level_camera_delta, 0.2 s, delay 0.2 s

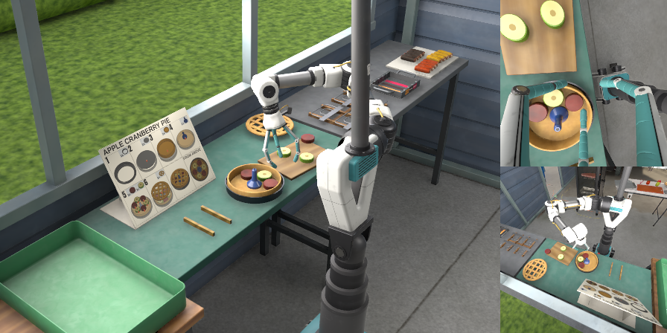R 129 1242 2042, 24 97 -8, 18 -13 -98, 75, tips 0 -44 200, 38 22 199, -38 22 200. Base. Camera 1355, 0 53 85, 100 0 0

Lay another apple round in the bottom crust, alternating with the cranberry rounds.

R545498556501539499501t500500500i501501500m500500500 B500500500
